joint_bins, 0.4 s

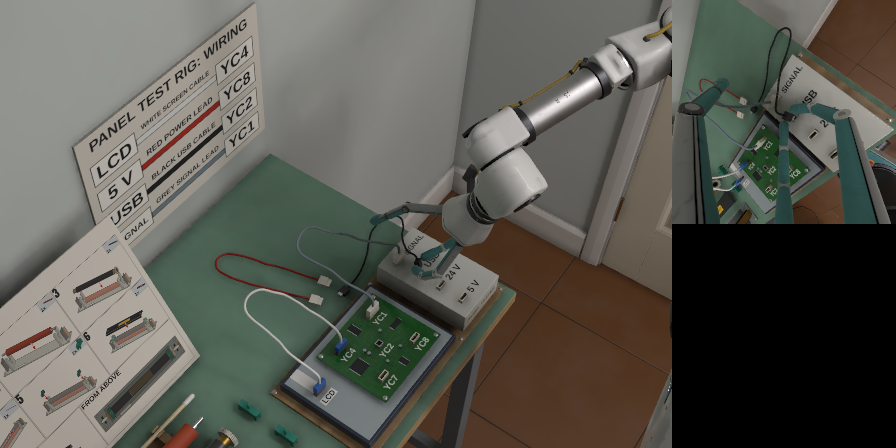R joints 103 68 -113 127 -119 64 71, 487 -244 84, 46 2 -89, -89 9 -46, 75, tips 0 -96 200, 15 8 199, -15 9 200. Torso joints 388. Base. Camera 142 731 1437, 29 -56 -78, -89 -46 0

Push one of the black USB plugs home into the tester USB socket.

126 146 127 114 163 99 72 109 128 128 128 128 128 128 128 128 128 128 128 128 128
